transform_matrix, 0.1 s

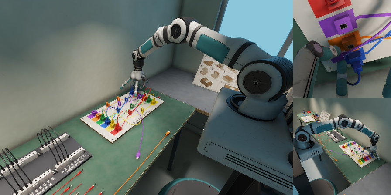R 702 -284 820, 1 0 -100, 98 19 1, 83, tips 0 -18 146, 111 -36 130, 69 95 129, -8 10 149, -112 -36 129. Base. Camera 162 532 1367, 41 -74 -54, -85 -52 7
matrix: -0.189 0.982 0.008 0.702 0.982 0.189 -0.002 -0.284 -0.004 0.007 -1.000 0.820; gripper: 0.083; thumb: 0.000 -0.018 0.146; index: 0.111 -0.036 0.130; middle: 0.069 0.095 0.129; ring: -0.008 0.010 0.149; little: -0.112 -0.036 0.129
base: 0.000 0.000 0.000

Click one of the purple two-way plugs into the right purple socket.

matrix: -0.189 0.982 0.007 0.701 0.982 0.189 -0.001 -0.284 -0.002 0.006 -1.000 0.820; gripper: 0.068; thumb: 0.000 -0.014 0.144; ring: -0.006 0.005 0.146; little: -0.111 -0.036 0.130
